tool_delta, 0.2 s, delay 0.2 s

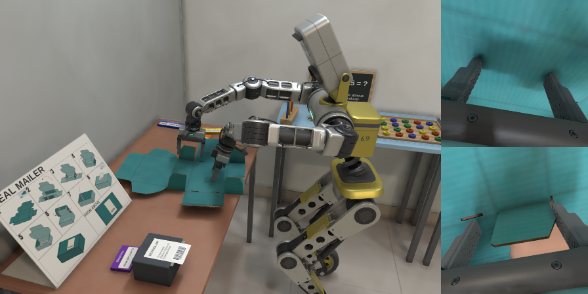R -134 763 1386, -13 99 1, -99 -13 9, 91. L -25 788 1257, -35 94 3, -8 0 -100, 80. Base. Camera 1565, 0 47 88, 100 0 0

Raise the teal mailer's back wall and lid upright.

R501472462516499500499 L505501514500502500501 B500500500
